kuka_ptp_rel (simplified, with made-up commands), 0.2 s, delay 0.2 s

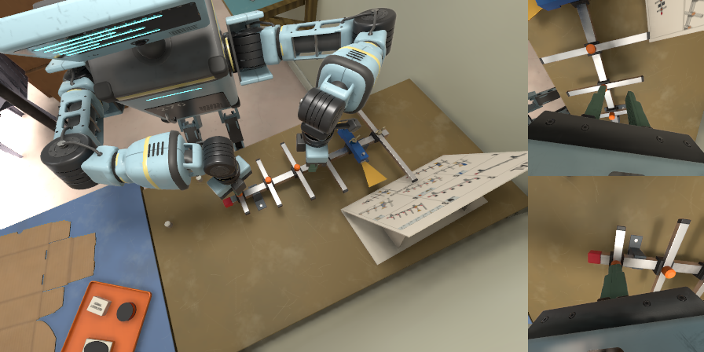R joints 133 -6 -97 82 -77 83 54, 445 113 121, 0 1 -100, -53 85 0, 0. L joints 149 67 -104 116 -75 96 125, 438 339 193, 0 0 -100, 97 -23 0, 36. Torso joints 359. Base. Camera 723 198 779, -42 0 -91, 20 98 -9

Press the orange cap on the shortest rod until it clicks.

R: PTP_REL {A1 -0.02, A2 -0.13, A3 0.06, A4 -0.43, A5 0.10, A6 0.17, A7 -0.29}
L: PTP_REL {A1 -0.15, A2 -0.07, A3 -0.09, A4 -0.27, A5 -0.08, A6 -0.10, A7 -0.22}
